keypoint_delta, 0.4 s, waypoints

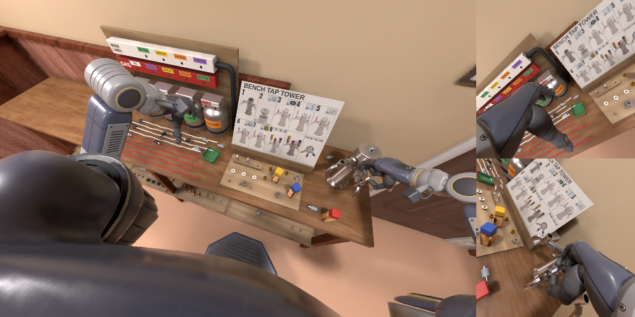R 461 521 243, -2 100 8, -27 -8 96, 9, tips 18 30 106, 17 64 108, 7 43 74, -10 41 65, -22 39 59. L -161 376 359, 0 100 0, -33 0 -94, 96, tips 15 12 123, 21 -106 124, 4 -106 125, -13 -107 122, -28 -104 102. Base. Camera 1507, 0 85 53, 100 0 0

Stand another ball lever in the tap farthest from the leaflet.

R485475515503498487506503478t500500500i500500500m500500500r500499500l500500500 L500500500 B500499500
